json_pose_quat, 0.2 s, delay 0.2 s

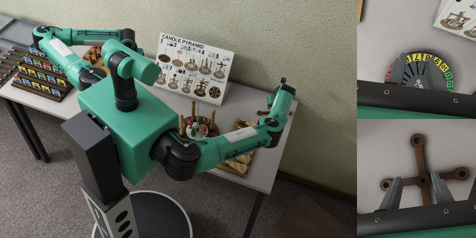R 839 -160 56, 27 30 -92, 73 -68 0, 48. L 427 462 207, 19 10 -98, 51 -86 1, 33. Base. Camera -389 -718 1473, 44 46 -77, 72 -70 -1
{"right": {"position": [0.839, -0.160, 0.056], "rotation": [0.083, -0.897, -0.391, -0.188], "gripper": 0.048}, "left": {"position": [0.427, 0.462, 0.207], "rotation": [0.025, -0.959, -0.261, -0.104], "gripper": 0.033}, "base": [0.000, 0.000, 0.000]}

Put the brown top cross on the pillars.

{"right": {"position": [0.840, -0.160, 0.054], "rotation": [0.081, -0.897, -0.390, -0.189]}, "left": {"position": [0.427, 0.462, 0.204], "rotation": [0.026, -0.959, -0.262, -0.105]}, "base": [0.000, 0.000, 0.001]}
